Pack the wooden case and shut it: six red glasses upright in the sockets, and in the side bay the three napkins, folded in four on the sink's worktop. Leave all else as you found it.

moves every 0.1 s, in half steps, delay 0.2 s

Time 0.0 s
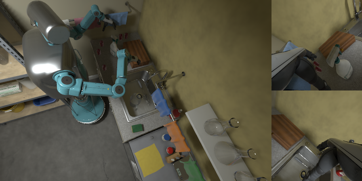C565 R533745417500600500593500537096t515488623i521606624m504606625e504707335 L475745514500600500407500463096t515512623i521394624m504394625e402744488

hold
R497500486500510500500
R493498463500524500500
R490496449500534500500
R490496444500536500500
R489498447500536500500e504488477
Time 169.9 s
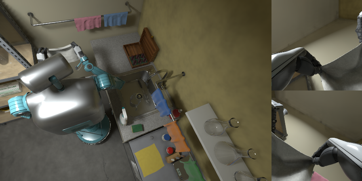C565 R409726439439516578494401516000t515541625i522549625m508548625e506767380 L363726421490517598507598484000t515459625i522450626m504453626e339772310

R500500500e503470485 Le513470486
Re503474489 Le506474490
R500498500e501480493 L500498500e503478494
Re502486495 Le500484496
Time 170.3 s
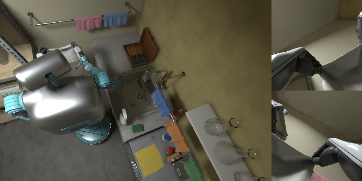C565 R409726439439516578494401516000t515541625i522549625m508548625e507761375 L363726421490517598507598484000t515459625i522450626m504453626e343765306

hold
hold
hold
hold
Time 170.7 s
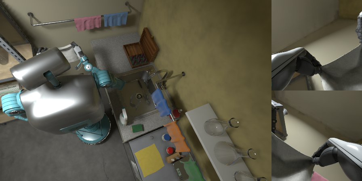C565 R409726439439516578494401516000t515541625i522549625m508548625e507757374 L363726421490517598507598484000t515459625i522450626m504453626e343762305

R500508500 L500510500
R497522499 L499522498
R495538498499500498500 L496536497497498499500
R495546498497502499500 L496548497
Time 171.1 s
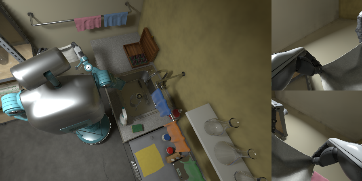C565 R409727439439516578494401516000t515541625i522549625m508548625e507757374 L363727421490517598507598484000t515459625i522450626m504453626e343762304

R495556498497502499500 L494558497497498499500
R494562497497502499500 L494562497498498501500
R492562498 L494562497498496501500
R494558497499502498500 L494558497497496499500
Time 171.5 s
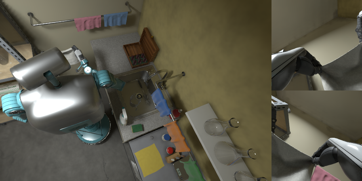C565 R408738439440518578493402517000t515541625i522549625m508548625e507758372 L361738420489518598507598482000t515459625i522450626m504453626e342761302

R495548498499502498500 L496550497
R497540499 L496540497
R497530499497500499500e497496504 L497528499498498501500
R497522499 L497520499
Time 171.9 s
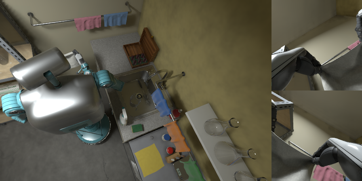C565 R407749438441519579493402518000t515541625i522549625m508548625e505759371 L360749419487519597508598482000t515459625i522450626m504453626e341761301

R498512501499500498500 L500512500
hold
hold
hold
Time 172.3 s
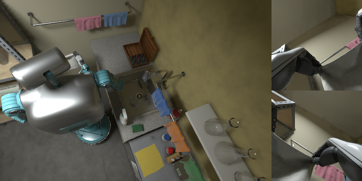C565 R406753438441520578492402519000t515541625i522548625m508549625e504759372 L360753419486520597508598481000t515459625i522450626m504453626e341760301

hold
hold
hold
hold
hold
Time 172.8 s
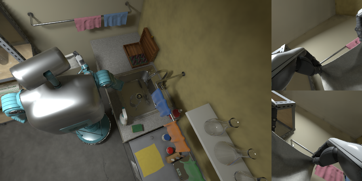C565 R406753439441520578492402519000t515541625i522548625m508549625e504759372 L360753419486520597508598481000t515459625i522450626m504453626e341761301

Le510504497
Le528512489
Le544516485
Le549516484
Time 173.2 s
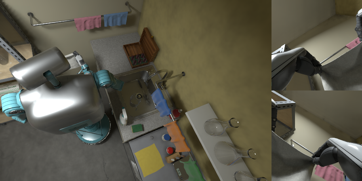C565 R406753439441520578492402519000t515541625i522548625m508549625e504759372 L360753419486520597508598481000t515459625i522450626m504453626e342761301

Le542512488
hold
hold
hold
